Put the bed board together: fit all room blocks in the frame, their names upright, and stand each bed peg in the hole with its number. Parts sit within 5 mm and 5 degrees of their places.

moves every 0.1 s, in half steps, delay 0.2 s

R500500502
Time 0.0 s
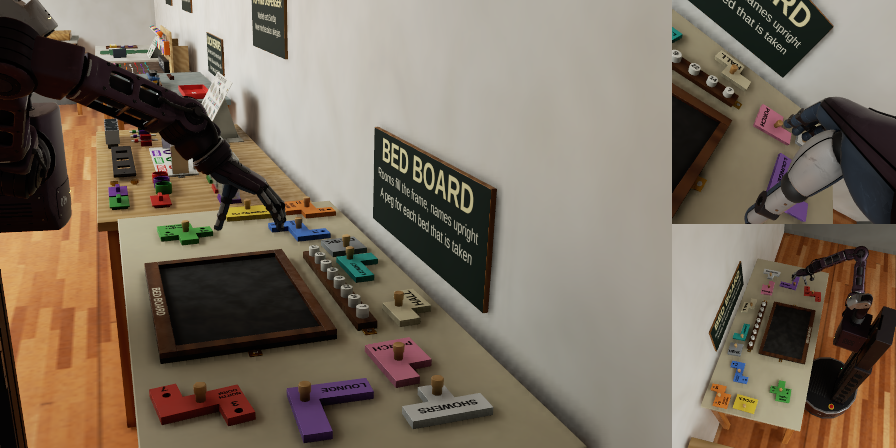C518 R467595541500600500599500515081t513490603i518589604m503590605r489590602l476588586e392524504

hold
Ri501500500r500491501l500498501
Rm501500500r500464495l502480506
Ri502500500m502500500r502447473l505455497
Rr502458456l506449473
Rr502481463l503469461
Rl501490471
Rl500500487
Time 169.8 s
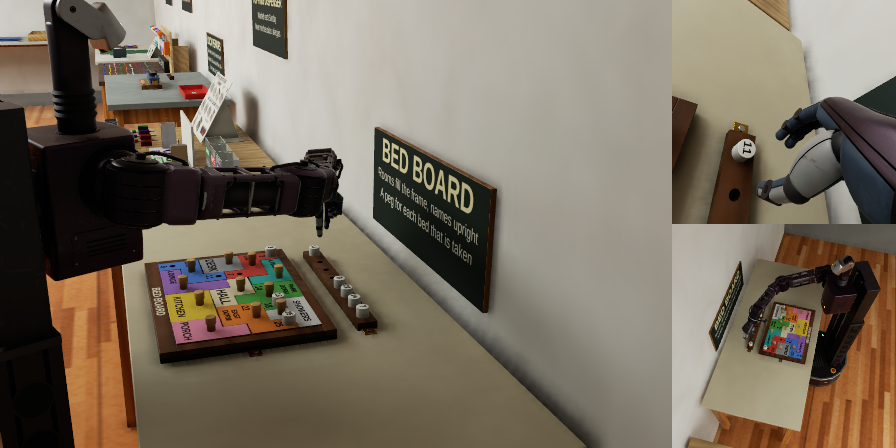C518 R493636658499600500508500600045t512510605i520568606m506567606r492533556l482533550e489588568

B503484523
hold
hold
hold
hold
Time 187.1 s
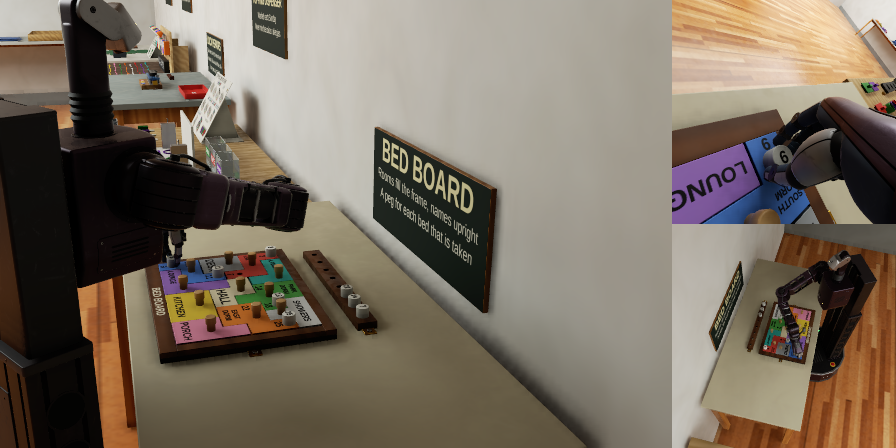C518 R412648636499600497423501564028t512522606i519562606m501564606r492533556l482533550e478599577

Rt500495499i501502499m503500499
Ri501499500m502495500
Ri500499500
R500490498i500499500
R500472498
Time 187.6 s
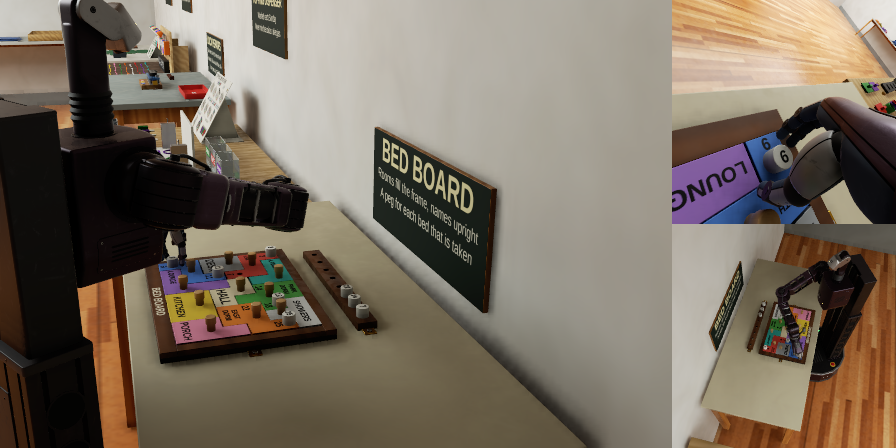C518 R412648636499600497423501564046t512510604i520569605m505568605r492533556l482533550e478599577

R503456497502500498500
R511450494
R534458485
R565472473500496500500
R594486465
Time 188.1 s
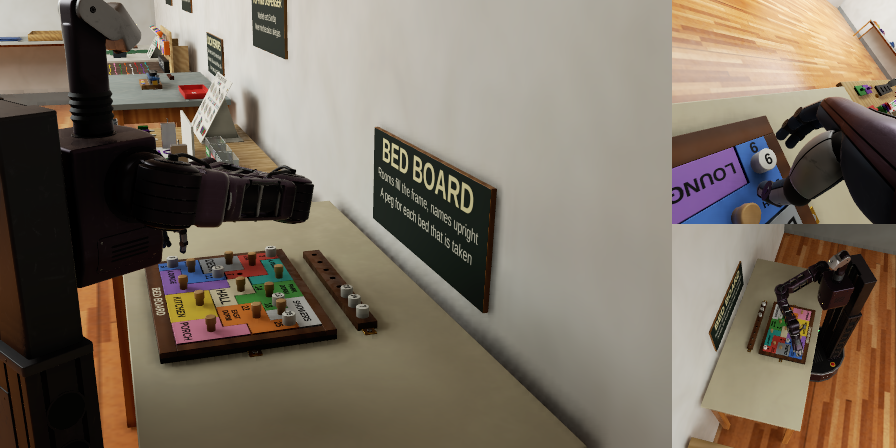C518 R415638635500600499424501564045t512511604i520568605m505568605r492533556l482533550e483594576

R611494459500494500500
R616500456500494500500
R616500456500494500500
R616500456500494500500e558494421
R616500456498494500500e550490423
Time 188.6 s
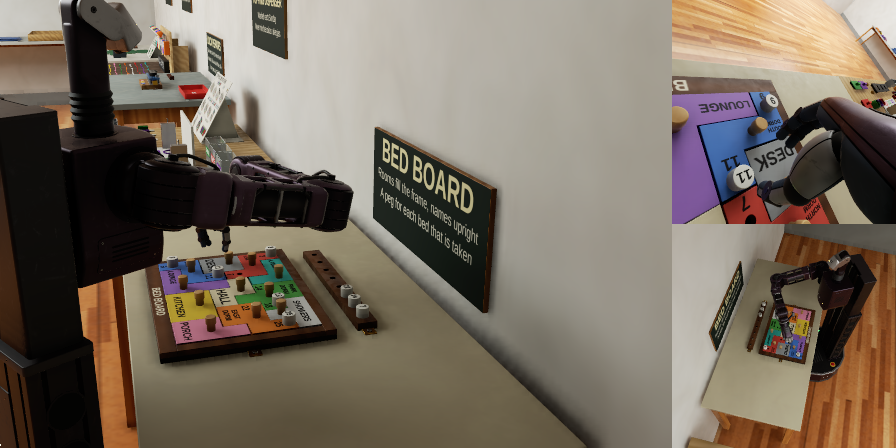C518 R444636624500600499420500561045t512511604i520568605m505568605r492533556l482533550e501593558

R618500456498494500500
R616500456498494500500
R616500456500494498500
R616500456500494498500
R616500456498494500500
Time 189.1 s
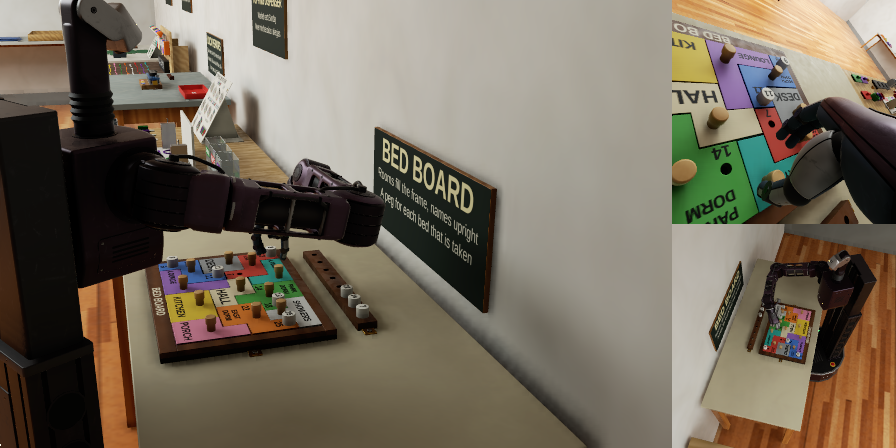C518 R476636613499600499417500556045t512511604i520568605m505568605r492533556l482533550e512592538

R614500458498494500500e514480462
R609506461498494498500e512472472
R592514465500496498500e510474484
R565522475e504490491
R536528487500498498500e500504500
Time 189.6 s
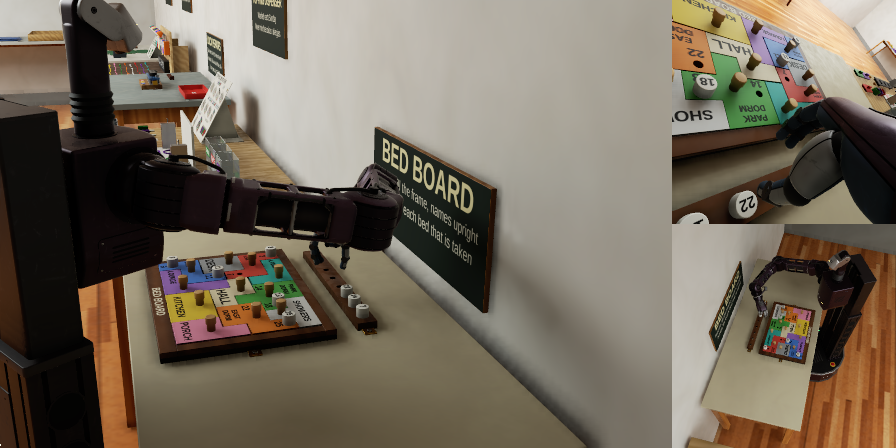C518 R505638602499600499415500552045t512511604i520568605m505568605r492533556l482533550e515588528

R511526496
R500514500
hold
hold
hold
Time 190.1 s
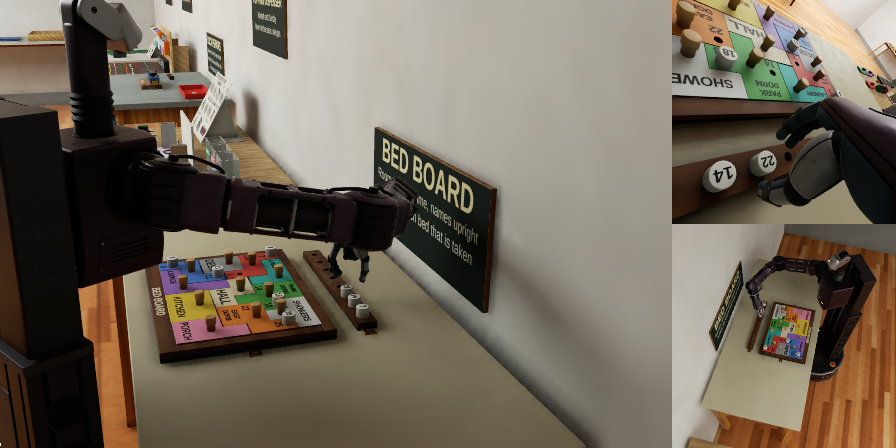C518 R510642600500600499414500551045t512511604i520568605m505568605r492533556l482533550e515589528

hold
hold
R496498501
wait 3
R498512500t501505500i500495500m500495500
R498528500
R498536500t500505500i500495500m500495500
R498532502t500502500i500499500m500499500
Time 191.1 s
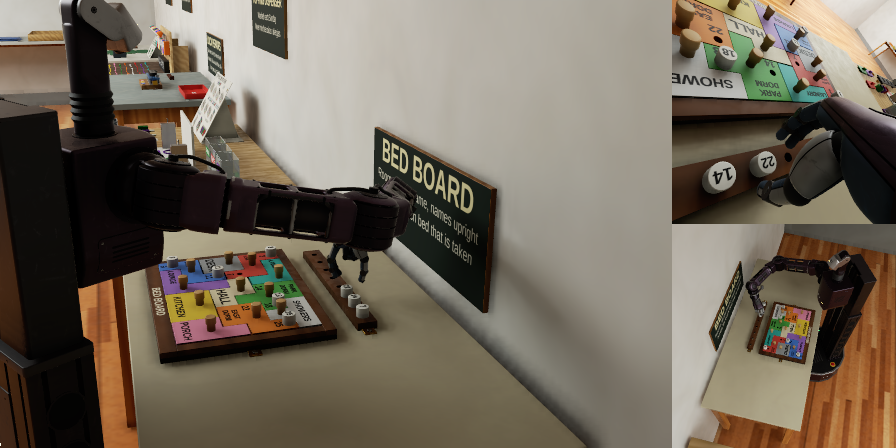C518 R510644600500600499414500551040t512513604i520565605m505565605r492533556l482533550e515591528

R496518501t500508499i500497500m500497499r500501499l500500499
R496506499t500502500i500499500m500498500r500501500l500499500
Rt501508499i500496500m500495499r500500498l500500499
Rt500497500i500501500m500501500r500500501l500500501
hold
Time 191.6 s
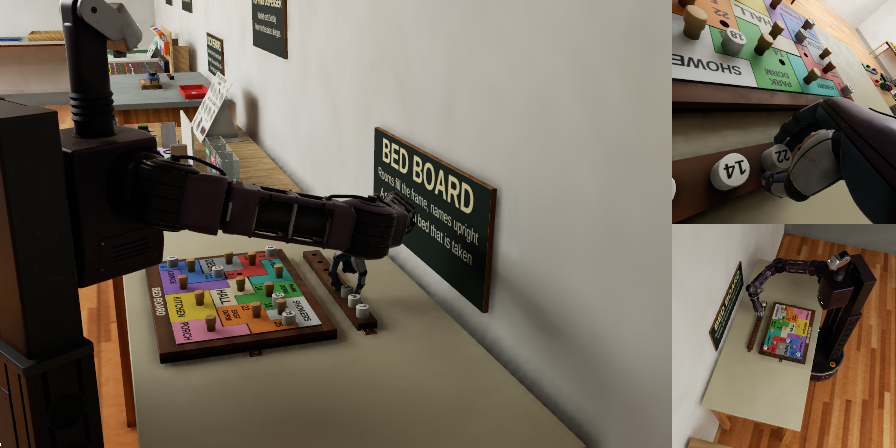C518 R510650600500600499414500551028t513520604i520561605m505560605r492534555l482533549e514593529

Rm501503501r500500501
Rt500502501i498497501m498496501
Rt500506501i499497500
Rt500508501i500497501m498495500
Rt501509500i500496500m499494499
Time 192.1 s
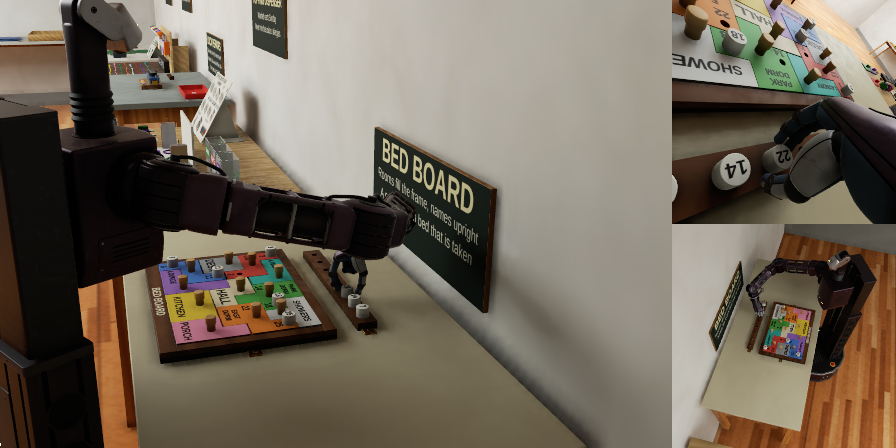C518 R510650600500600499414500551029t513519604i519561606m504560606r492534556l482533550e514593529

Rt501510499i500496500m499493498
Rt501512498i499494499m500493497
Rt501515496i499494499m500493497
Rt500515496
Rt499515496m501493498
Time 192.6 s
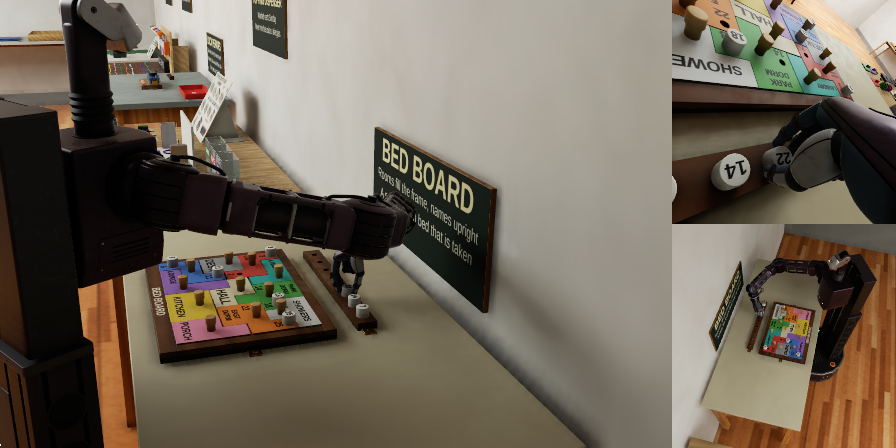C518 R510650600500600499414500551018t514526605i519557606m502557605r492534556l482533550e514593529

Rt498515496
hold
hold
R498500502
R498498502
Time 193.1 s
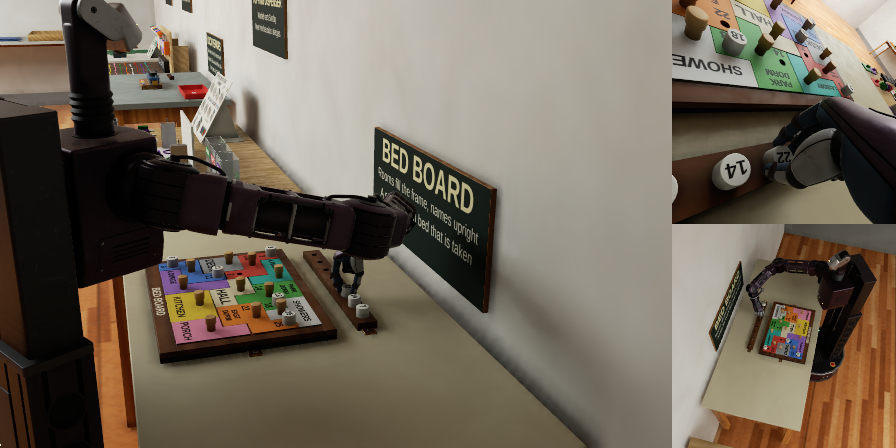C518 R510650600500600499414500551017t513528606i518557606m501558606r492534556l482533550e514593529

R498484502
R498468500
R496452499
R490442498
R472448490
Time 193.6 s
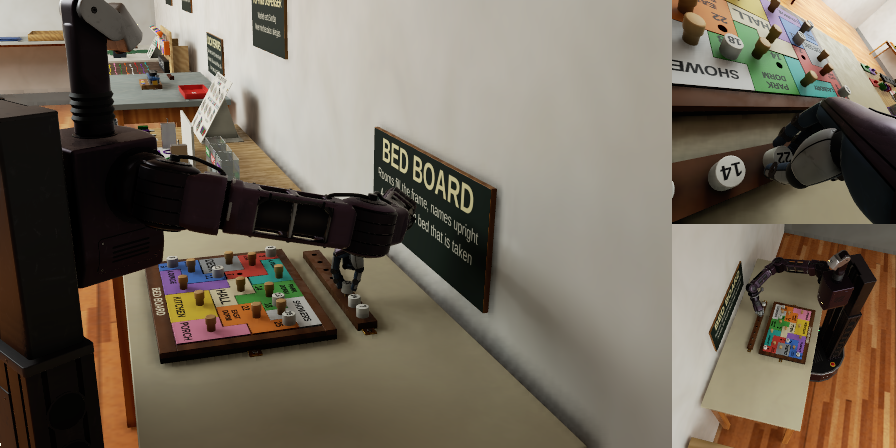C518 R510645600500600499414500551017t513528606i518557606m501558606r492534556l482533550e515591528

R449462479e509476467
R423480469
R404492460
R393498456
R389500455
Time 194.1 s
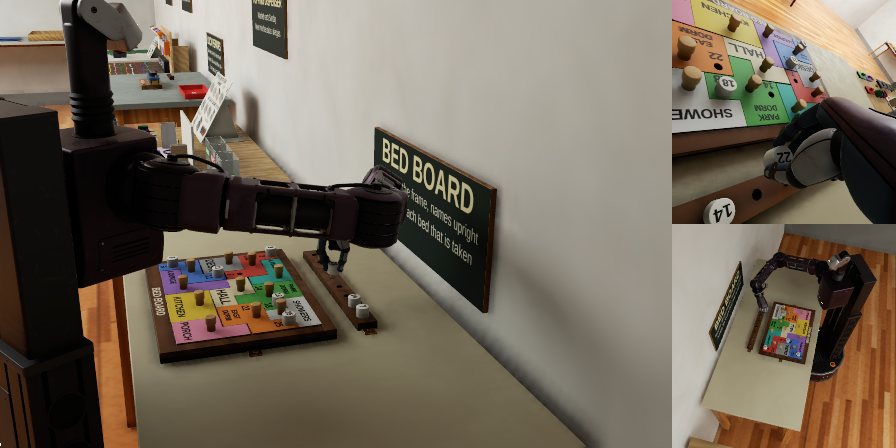C518 R497636595500600499414501551017t513528606i518557606m501558606r492534556l482533550e517586519

R391502455e501496478
R398502459498502502500
R417508467498502500500
R440518476497500495500
R464526488495500493500
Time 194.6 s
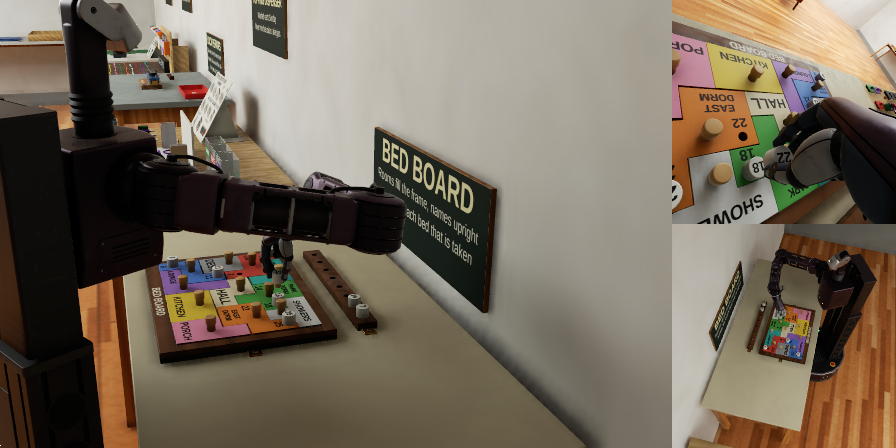C518 R470636584501600499415501552017t513528606i518557606m501558606r492534556l482533550e517586514

R484528497493500492500
R496518501
hold
hold
R498500500
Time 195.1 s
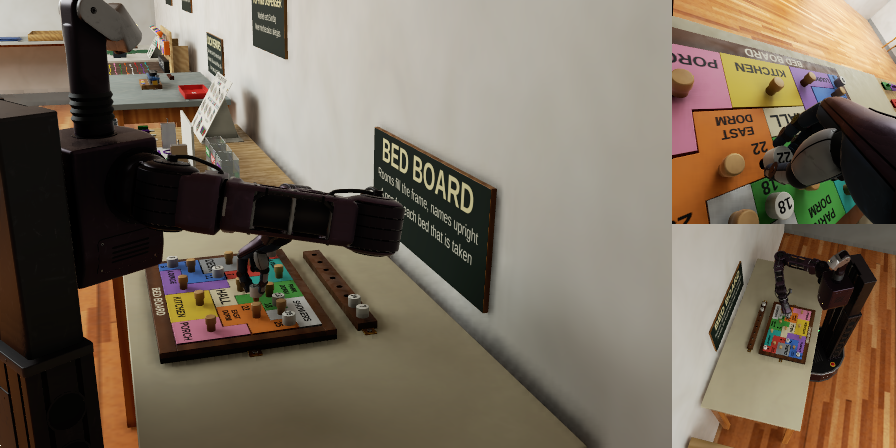C518 R464642581506600495415507552017t513528606i518557606m501558606r492534556l482533550e517588517

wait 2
R498500502500496500500
R498500502500490500500
R498502502500488500500
R498502500500490500500
R498500500500490498500
